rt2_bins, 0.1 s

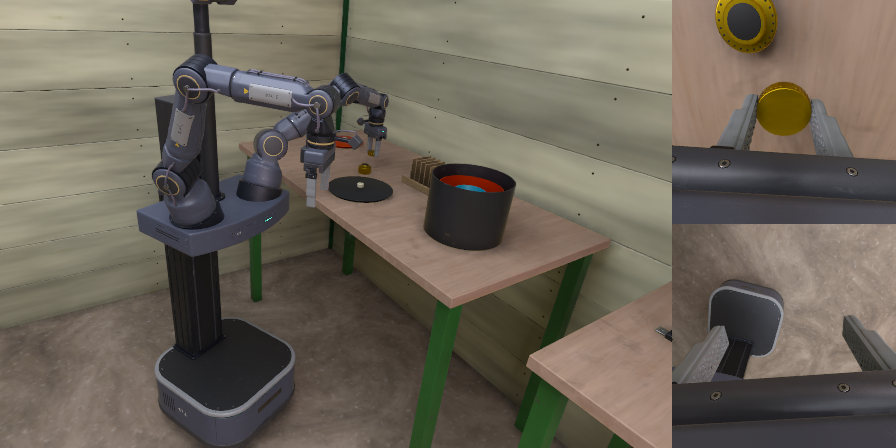R 522 -139 245, -1 0 -100, 34 -94 0, 105. L 183 748 76, -1 0 -100, -90 44 1, 46. Base. Camera 1131 -998 681, -48 76 -44, 82 56 6

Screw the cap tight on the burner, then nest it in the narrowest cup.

0 128 128 128 128 128 128 12 128 128 128 128 128 128 171 150 116 136
